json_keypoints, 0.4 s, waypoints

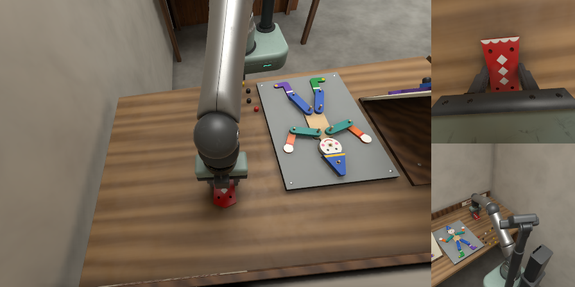R 674 -133 18, 0 0 -100, 7 100 0, 52. Camera 853 -127 517, -51 -3 -86, 10 99 -9
{"arm": {"points": [673.8, -133.1, 138.1, 671.6, -169.1, 18.1, 676.9, -97.3, 18.1]}}

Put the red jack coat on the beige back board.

{"arm": {"points": [664.6, -114.3, 194.5, 669.3, -144.7, 74.4, 661.1, -83.2, 74.5]}}
